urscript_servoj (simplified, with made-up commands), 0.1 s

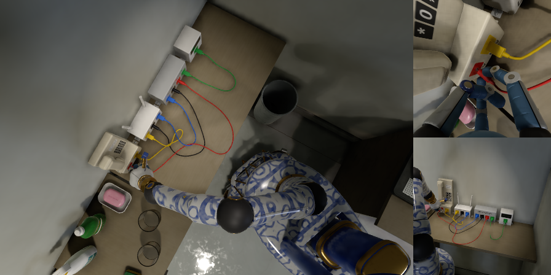R joints -58 45 -14 93 -37 16 -113, 539 417 48, 56 16 -81, -78 -24 -58, 18, tips 0 29 102, 11 2 146, -10 4 146. Torso joints 529. Base. Camera 332 203 1360, 9 -7 -99, -64 -77 -1
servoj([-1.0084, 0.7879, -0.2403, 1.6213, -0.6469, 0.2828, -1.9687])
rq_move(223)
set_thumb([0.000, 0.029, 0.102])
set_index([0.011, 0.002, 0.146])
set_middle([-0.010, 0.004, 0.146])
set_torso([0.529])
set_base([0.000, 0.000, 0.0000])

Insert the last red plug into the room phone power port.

servoj([-0.9383, 0.7720, -0.1788, 1.6378, -0.6758, 0.2380, -2.0572])
rq_move(249)
set_index([-0.005, -0.001, 0.138])
set_middle([0.005, -0.001, 0.138])
set_base([0.000, 0.000, 0.0001])
